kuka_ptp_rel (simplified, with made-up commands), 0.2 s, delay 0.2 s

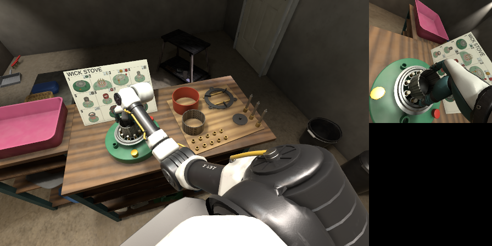R joints 33 -3 75 18 -76 -32, 600 -150 157, 0 1 -100, 84 55 1, 89, tips 15 -7 124, 23 99 126, 6 97 125, -10 42 56, -22 41 51. Torso joints 459. Base. Head -39 52. Camera 51 -50 775, 48 -39 -79, -62 -78 0

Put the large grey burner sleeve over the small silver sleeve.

PTP_REL {A1 0.56, A2 -0.01, A3 1.83, A4 -0.18, A5 -2.26, A6 0.76}
GRIP(92.7)
SET_ring({ring_x 0.1, ring_y 0.1, ring_z 1.2})
